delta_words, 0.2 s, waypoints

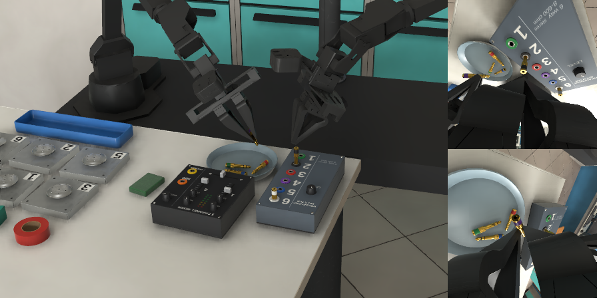R 18 652 1223, 53 79 -31, 84 -53 10, 5. L 93 626 1155, -50 86 -9, 18 0 -98, 0. Camera 1623, -2 49 87, 100 5 0

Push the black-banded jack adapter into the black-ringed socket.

R left 2 up 8 near 11 tipaway 8 cw 12 tipright 6 close 5 L left 1 tipaway 0
